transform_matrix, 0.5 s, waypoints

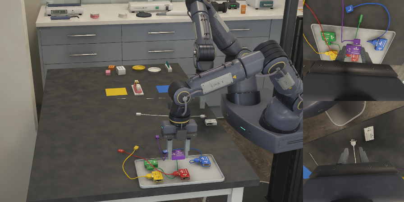R 337 -26 885, 1 0 -100, 40 92 0, 32. L 589 308 875, 1 2 -100, -98 19 -1, 44. Camera 1090 1427 1616, -31 -86 -41, -94 34 1
right matrix: -0.916 0.400 0.005 0.337 0.400 0.916 -0.004 -0.026 -0.007 -0.002 -1.000 0.885; gripper: 0.032
left matrix: -0.187 -0.982 0.011 0.589 -0.982 0.187 0.017 0.308 -0.019 -0.008 -1.000 0.875; gripper: 0.044

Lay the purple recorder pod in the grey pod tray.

right matrix: -0.916 0.400 0.004 0.334 0.400 0.916 -0.005 -0.024 -0.006 -0.003 -1.000 0.878
left matrix: -0.187 -0.982 0.011 0.589 -0.982 0.188 0.015 0.308 -0.017 -0.008 -1.000 0.873; gripper: 0.034
